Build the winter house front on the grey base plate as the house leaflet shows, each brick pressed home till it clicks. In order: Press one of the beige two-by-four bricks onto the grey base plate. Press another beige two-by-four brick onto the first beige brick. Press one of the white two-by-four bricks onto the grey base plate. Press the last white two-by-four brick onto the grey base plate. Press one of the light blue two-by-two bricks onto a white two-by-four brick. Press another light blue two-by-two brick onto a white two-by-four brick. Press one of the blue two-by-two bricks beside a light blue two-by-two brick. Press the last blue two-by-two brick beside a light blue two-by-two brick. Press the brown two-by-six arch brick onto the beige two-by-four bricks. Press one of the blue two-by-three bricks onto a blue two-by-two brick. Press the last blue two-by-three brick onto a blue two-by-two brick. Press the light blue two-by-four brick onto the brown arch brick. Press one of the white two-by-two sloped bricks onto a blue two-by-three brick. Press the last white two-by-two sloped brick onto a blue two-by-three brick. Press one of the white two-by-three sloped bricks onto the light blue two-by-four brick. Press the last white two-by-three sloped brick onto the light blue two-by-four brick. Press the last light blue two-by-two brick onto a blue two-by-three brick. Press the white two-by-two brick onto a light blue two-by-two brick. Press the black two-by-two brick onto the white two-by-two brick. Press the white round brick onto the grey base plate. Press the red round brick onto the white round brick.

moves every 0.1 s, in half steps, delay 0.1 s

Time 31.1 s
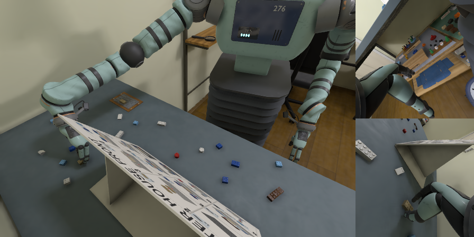C543 R417618332481596480571500430015t512520605i512559606m505537562e455565408 L617662363500600500540499592081t513510603i518411604m503410605e666584435

hold
hold
Rt500505500i500496500
Rt500507500i500493500
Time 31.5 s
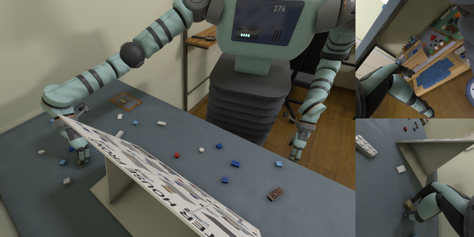C543 R417619332480596480571500430015t512520605i512559606m505537562e456565407 L617662362500600500540499592081t513510603i518411604m503410605e666584435

hold
Rt500506500i501493500
Rt500505500i501493500
Rt501503499i501496499
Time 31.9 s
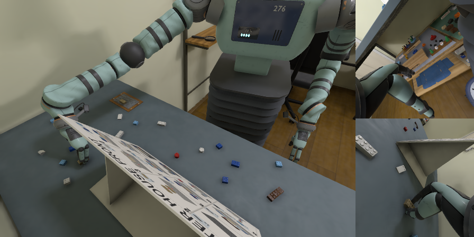C543 R417619332480596480571500430006t512526605i513552606m505537562e455565407 L617662362500600500540499592081t513510603i518411604m503410605e666584435

Rt501507497i501492497m500500499
Rt501513495i502487494m500500497
Rt501515495i502486495
Rm500500497
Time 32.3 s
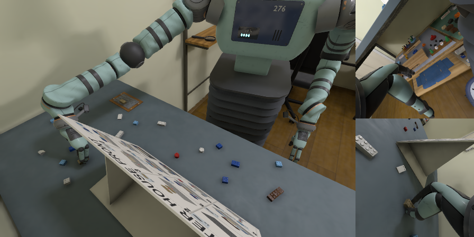C543 R417619332480596480571500430004t513527604i513550605m505537561e455565407 L617662362500600500540499592081t513510603i518411604m503410605e666584435

Rm500500497
hold
Rm500500497
R502496502
R503486508500502500500
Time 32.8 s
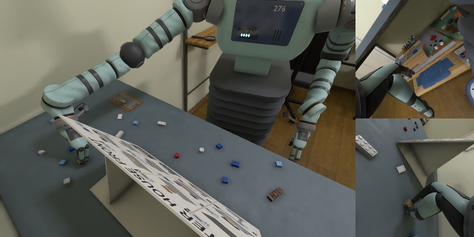C543 R417619332480596480571500430004t512527604i513550606m506537557e455565407 L617662362500600500540499592081t513510603i518411604m503410605e666584435

R505476520500504500500m500500498
R509478539500514500500
R514482559500526500500
R518486576500540500500m500500498
